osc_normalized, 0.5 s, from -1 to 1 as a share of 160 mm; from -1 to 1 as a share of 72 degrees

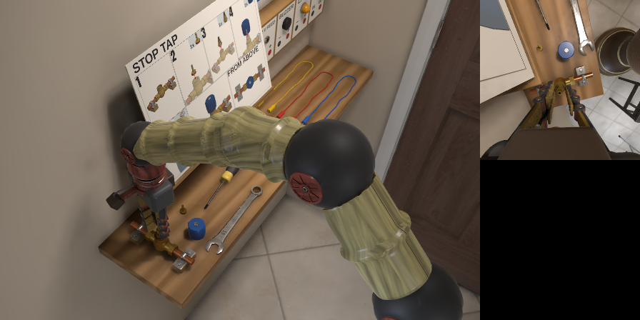R 596 -179 93, 1 -4 -100, -89 45 -2, 24. Camera 206 371 1040, 23 -63 -74, -93 -37 3

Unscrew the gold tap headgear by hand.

[-0.001, -0.004, 0.004, 0.000, 0.000, 0.000, 0.83]
